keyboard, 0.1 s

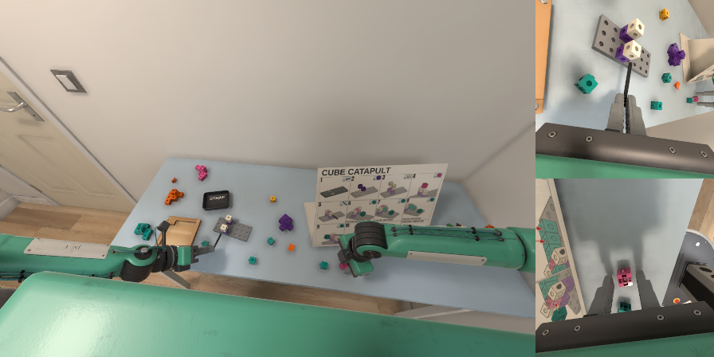R 258 679 193, 0 100 -1, 18 -1 -98, 32. L -197 655 235, 65 64 41, 76 -61 -23, 4. Base. Head 6 50. Camera 1487, 0 77 64, 100 0 0

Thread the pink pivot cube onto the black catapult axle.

R> d1 f1 w1 x32 L> x4
